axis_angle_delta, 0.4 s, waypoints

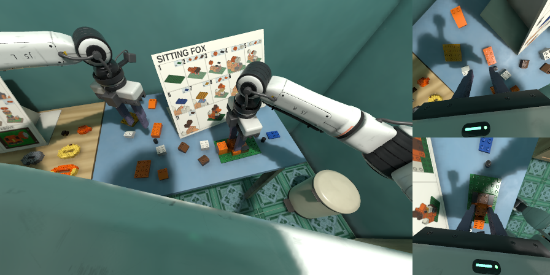R 436 -28 47, 0 0 -100, -88 -47 0, 38. L 420 326 88, 0 0 -100, -3 -100 0, 48. Head 12 57. Camera 138 15 513, 53 11 -84, 21 -98 0

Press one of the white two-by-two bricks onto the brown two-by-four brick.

right position: 0.0 0.1 1.5; rotation: 0.43 0.31 -0.85 0.1; gripper: 4.5
left position: 0.0 0.0 -0.1
